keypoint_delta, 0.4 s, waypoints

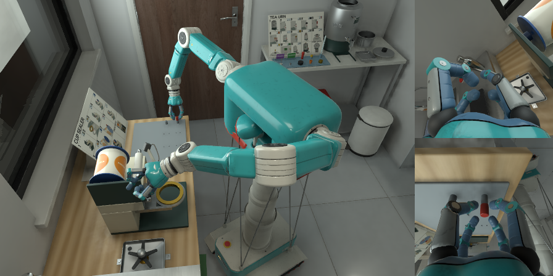R -210 1137 1347, 4 91 -40, 76 -29 -58, 30, tips 0 -22 123, 22 0 123, 0 22 123, -22 0 123. L -261 761 570, -89 41 -20, -20 5 98, 6, tips 0 0 123, 19 0 91, 0 -19 91, -19 0 91. Base. Camera 1190, -2 70 72, 100 3 0

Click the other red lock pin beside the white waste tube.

R499501500506498497495502505t500504500i495500500m500496500r505500500 L500501500499500504501500496t500500500i500500500m500500500r500500500
